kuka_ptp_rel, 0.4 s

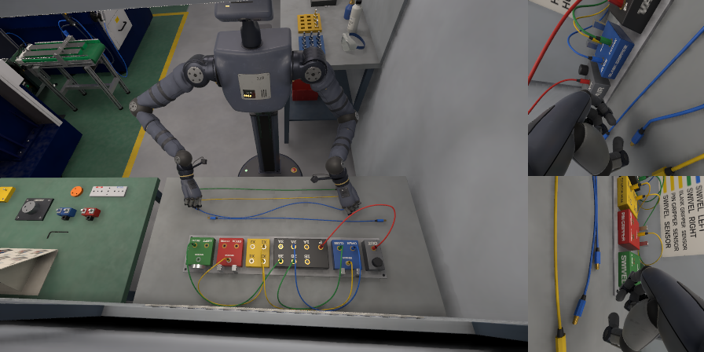R joints 21 67 -53 118 12 -44 14, 489 -314 69, 40 -41 -82, 71 70 -1, 9, tips 18 30 106, 17 65 108, 7 43 74, -10 41 66, -22 39 60. L joints 2 36 -11 111 -1 -78 16, 483 404 57, -5 48 -88, -100 -8 2, 9, tips 17 -30 106, 18 -64 108, 7 -44 74, -10 -40 66, -21 -39 60. Torso joints 807. Base. Camera 891 113 1053, -49 -8 -87, -4 100 -8

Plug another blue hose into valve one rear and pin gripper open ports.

R: PTP_REL {A1 -1.47, A2 -9.44, A3 1.89, A4 0.09, A5 -10.44, A6 -20.40, A7 8.46}
L: PTP_REL {A1 1.24, A2 -0.88, A3 -3.20, A4 -1.18, A5 -6.58, A6 -2.22, A7 0.34}
L: GRIP(9.4)
